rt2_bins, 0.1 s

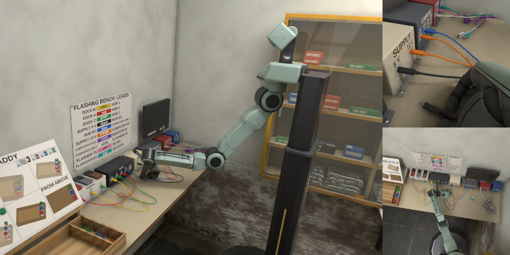R 663 217 -1, 44 3 -90, -9 -99 -8, 7, tips 22 37 129, 24 75 130, 8 52 90, -14 48 79. Base. Camera -286 1391 817, 47 -83 -31, -85 -51 7

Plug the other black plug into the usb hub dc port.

0 128 128 127 128 128 128 239 128 128 128 128 128 128 128 128 128 128 128 128 128 128 128
